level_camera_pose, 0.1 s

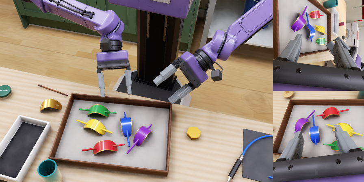R -64 649 542, 11 59 -80, -99 -1 -14, 70. L 86 628 531, -77 46 -43, -60 -76 25, 70. Camera 768, 0 77 64, 100 0 0
R484662385511559420401499486070 L522657383423546457440424525070

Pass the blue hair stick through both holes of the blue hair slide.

R481659391511560420401499486070 L525658385423547457440424525070
